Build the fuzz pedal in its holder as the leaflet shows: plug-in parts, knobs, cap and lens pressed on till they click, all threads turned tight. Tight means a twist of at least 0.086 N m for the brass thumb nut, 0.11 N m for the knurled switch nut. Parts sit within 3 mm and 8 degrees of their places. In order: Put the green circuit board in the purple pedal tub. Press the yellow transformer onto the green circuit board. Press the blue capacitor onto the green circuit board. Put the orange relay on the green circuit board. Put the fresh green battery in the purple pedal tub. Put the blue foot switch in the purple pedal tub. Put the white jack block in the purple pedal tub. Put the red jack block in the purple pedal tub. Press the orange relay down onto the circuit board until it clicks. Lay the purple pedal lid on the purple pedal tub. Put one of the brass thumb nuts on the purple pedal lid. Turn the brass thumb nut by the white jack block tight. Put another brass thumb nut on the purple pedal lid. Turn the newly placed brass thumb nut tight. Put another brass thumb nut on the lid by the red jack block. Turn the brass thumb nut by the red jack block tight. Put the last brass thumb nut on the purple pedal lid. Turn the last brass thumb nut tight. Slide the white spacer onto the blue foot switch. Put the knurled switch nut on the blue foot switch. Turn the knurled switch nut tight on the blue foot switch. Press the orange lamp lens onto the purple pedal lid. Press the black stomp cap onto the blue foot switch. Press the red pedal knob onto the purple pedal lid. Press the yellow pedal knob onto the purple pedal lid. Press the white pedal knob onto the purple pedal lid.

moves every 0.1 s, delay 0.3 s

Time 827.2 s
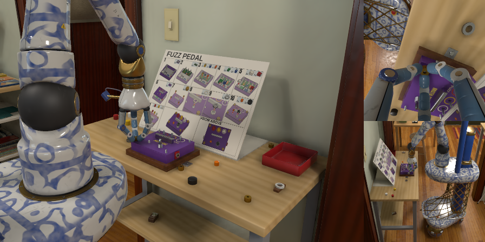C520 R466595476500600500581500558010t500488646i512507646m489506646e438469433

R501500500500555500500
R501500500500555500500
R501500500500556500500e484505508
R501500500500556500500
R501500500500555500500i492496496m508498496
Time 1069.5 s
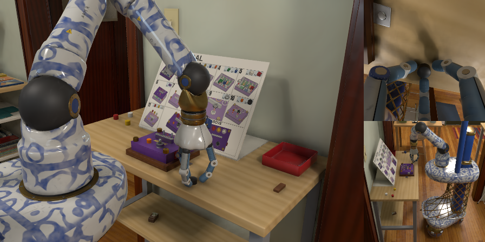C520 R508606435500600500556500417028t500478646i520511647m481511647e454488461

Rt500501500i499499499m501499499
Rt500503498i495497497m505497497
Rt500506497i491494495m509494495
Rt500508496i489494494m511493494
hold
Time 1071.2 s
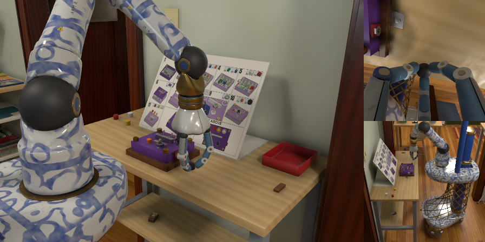C520 R505593439501600500555500416019t500482646i515508646m485508646e438483459

R472496540e462512504
R477503533501502500500e473512505
R485507523501502500500e485508504
R491509514e494505503
R496506507
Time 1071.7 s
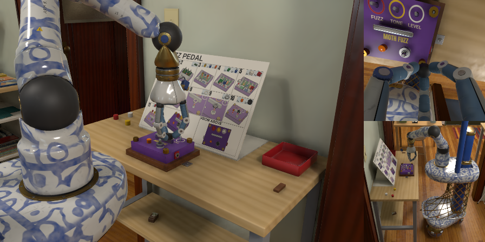C520 R490585459500600499551499414019t500482646i515508646m485508646e417486459

R498502502t500508497i491494496
R499500500501500501500
R500500500
hold
hold
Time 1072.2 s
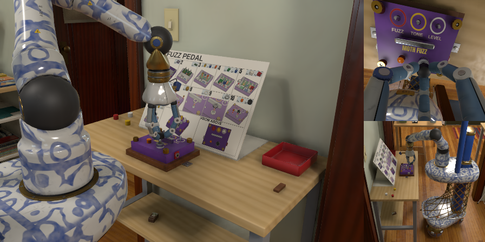C520 R485588466500600500549500413019t500482646i515508646m485509646e413489460

R500504500
R500507500500501500500
R500507499
R500505499
hold
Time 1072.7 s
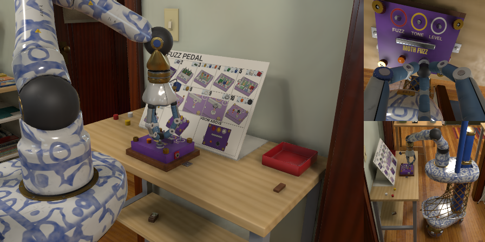C520 R485589466500600500549501413019t500482646i515508646m485509646e414489461

hold
Rt500511495i488493494m511492494
R500501500t500517491i481489488m519488488
R500503500t500519490i478487486m521487486
R500505500
R500506500
R500507500
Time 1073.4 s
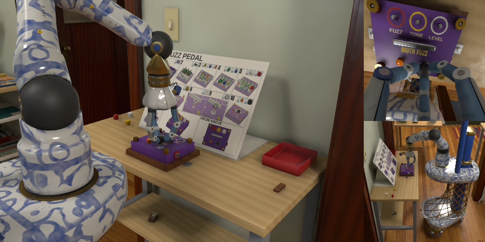C520 R485591466500600501548501412018t500482646i514508646m486508646e414489461

R500507500
R500506500500500500500
R500502500
R500499500
R500497500
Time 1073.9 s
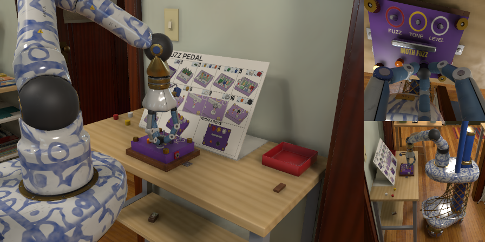C520 R485593466500600501548501412016t500483645i514507645m487508645e415490462

R500495500m519486488
R500495500
hold
hold
Rt500510495i489493494m511493494
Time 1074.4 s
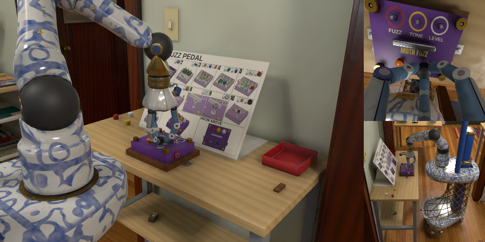C520 R485592466500600501548501412018t500482646i514508646m486508646e414489461

Rt500501500i499500500m501500500
Rt500499500i501500500m499500500
Rt500499500i501501500m499500500
Rt500498499i501501499m499501499
Rt500498499i502501499m498501499
Rt500497499m498501499
Rt500499500i503502500m497501500
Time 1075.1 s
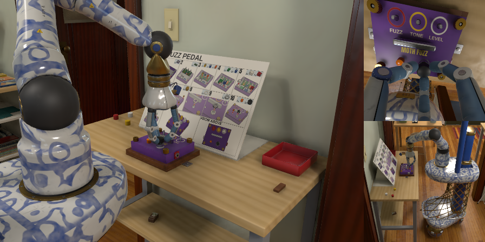C520 R485591466500600501548501412023t500480647i516509647m484509646e414489461

Rt500499501m497502501
Ri502502501
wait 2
R498492504i501500500
R495485511t500499500
R486486526500501500500
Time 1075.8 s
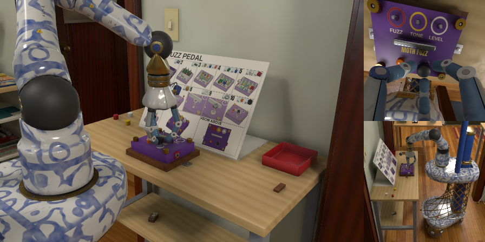C520 R485591466500600501548501412031t500477647i520512647m480511646e414489461

R477491542500503500500e474514501
R471494554500503500500e473519505
R469497559500503500500
R468499561500504500500
R467500561501504501500
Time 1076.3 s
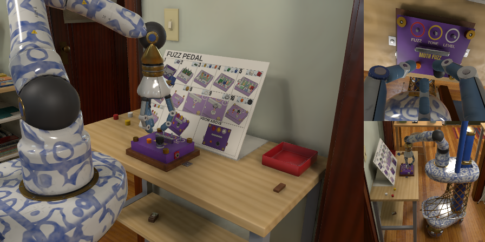C520 R480586477500600501546501411032t500476647i521512647m480512646e406491459

R467502561501503501500e491521511
R468503561501503501500e495524515
R468505561501503501500e499524516
R468506561501504501500e503524517
R469509560501504500500e508525519
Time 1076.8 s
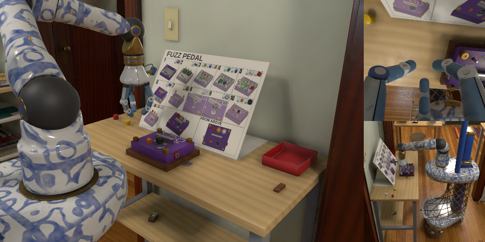C520 R460585512500600499540499409032t500476647i521512647m480512646e396505466

R469512559502503501500e513526521
R472515554502503501500e516528521
R477518545e517527519
R485519531502502501500
R492517517
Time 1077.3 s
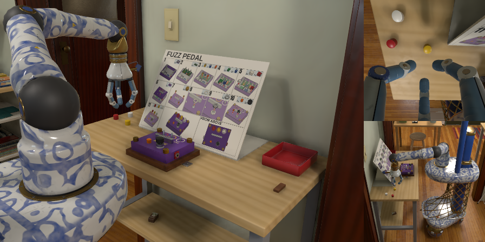C520 R444589541500600499535499406032t500476647i521512647m480512646e399517474

R497510507
hold
hold
R501500500500500500500
hold
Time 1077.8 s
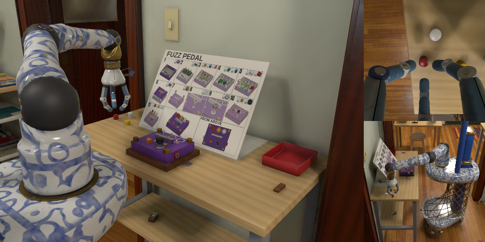C520 R436598555499600499532500405032t500476647i521512647m480512646e405527481

R500500500
R500500500
R500506500
R499512500
R499513500
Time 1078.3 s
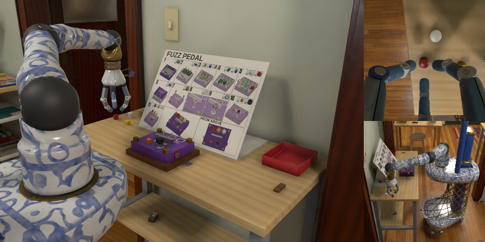C520 R436598556499600500532500405032t500476647i521512647m480512646e405527481

R500511500
R501509500
R500507500
R500504500
hold
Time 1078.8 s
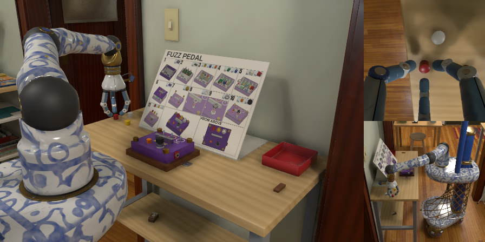C520 R436604556499600500532500405032t500476647i521512647m480512646e405530481

R500500500
hold
Rt500503500i497499500m502499500
Rt500505500i495498500m504498500
Rt500505500i496498500
Rt500505500i496497500m504498500
Rt500505500i496497500m504498500
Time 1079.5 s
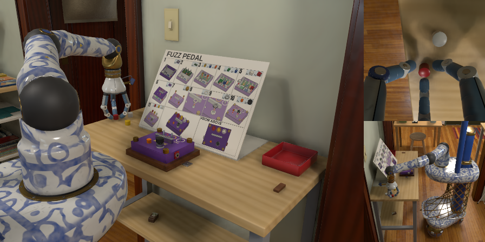C520 R436606556499600500532500405031t500476647i520512647m480512646e405530482

Rt500505500i496497500m504498500
Rt500505500i495497500m504497500
Rt500502499i496498498m503498498
Rt500505496i492496495m507495495
Rt500509495i488493493m511493493
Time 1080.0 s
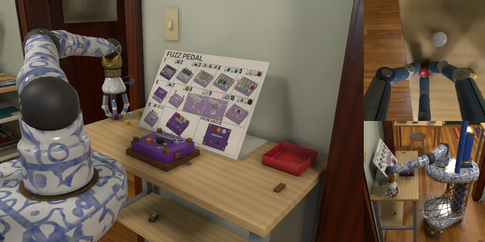C520 R436605556499600500532500405017t500484647i514508648m485509647e405530482

Ri489494494
Rt500508496m510495495
hold
hold
R501490499
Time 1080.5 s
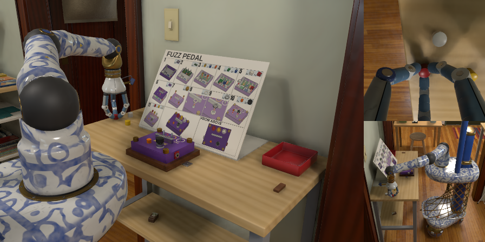C520 R436606556499600500532500405015t500485646i513508646m486508646e405530482

R503480495500498500500
R512472483500494500500e493480491
R523469470500489500500e490473487
R531472458500484500500e490468483
R537479450500482500500e493467482
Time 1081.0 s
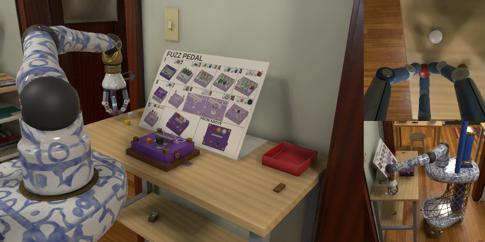C520 R437600554499600500535500406015t500485646i513508646m486508646e405528481

R540485446500481499500e497469483
R540489446499480499500e502471485
R541493445499479499500e508473487
R541495445499479499500e512474488
R541497444499480498500e516475489
